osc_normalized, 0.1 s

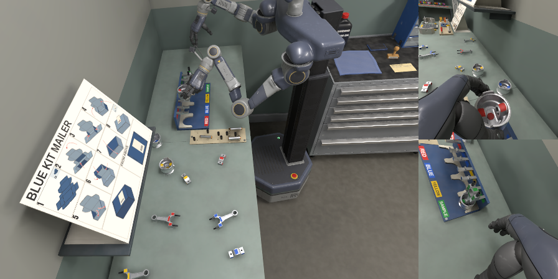R 421 -367 242, -23 -11 -97, 87 41 -26, 96, tips 15 -12 123, 21 106 124, 4 106 125, -13 107 122, -28 104 102. L 572 40 207, 65 -17 -74, -26 -97 -1, 61, tips 15 -7 125, 24 -84 125, 7 -84 125, -10 -43 56, -22 -42 51. Base. Camera 520 1110 1074, -2 -64 -77, -99 14 -9

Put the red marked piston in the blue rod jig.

[0.000, 0.000, 0.000, 0.000, 0.000, 0.000, -1.00, 0.000, 0.000, 0.000, 0.000, 0.000, 0.000, 0.000, 0.000, 0.000, 0.000, 0.000, 0.000, 0.000, 0.000, 0.000, -0.078, 0.023, -0.063, 0.000, 0.000, 0.000, 0.03, 0.000, 0.000, 0.000, 0.000, 0.000, 0.000, 0.000, 0.000, 0.000, 0.000, 0.000, 0.000, 0.000, 0.000, 0.000, 0.000, 0.000, 0.000]
